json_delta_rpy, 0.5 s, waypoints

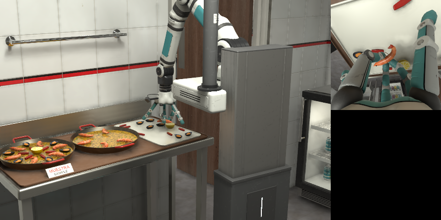R 515 54 80, 0 -1 -100, 58 -81 1, 15, tips 0 -15 147, 104 -34 137, 9 13 146, -9 13 147, -106 -34 135. Base. Camera -1373 1090 705, 85 -46 -26, -48 -88 0

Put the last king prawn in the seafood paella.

{"arm": {"position": {"x": 16.0, "y": 107.7, "z": 2.1}, "rotation": {"roll": 0.4, "pitch": 0.1, "yaw": 32.2}, "grip": 0.00, "thumb": {"thumb_x": 0.0, "thumb_y": 2.8, "thumb_z": -1.3}, "index": {"index_x": 3.9, "index_y": -1.3, "index_z": -4.2}, "middle": {"middle_x": -0.5, "middle_y": -1.7, "middle_z": -0.9}, "ring": {"ring_x": 1.0, "ring_y": -1.5, "ring_z": -0.8}, "little": {"little_x": 0.1, "little_y": 0.1, "little_z": 0.1}}}
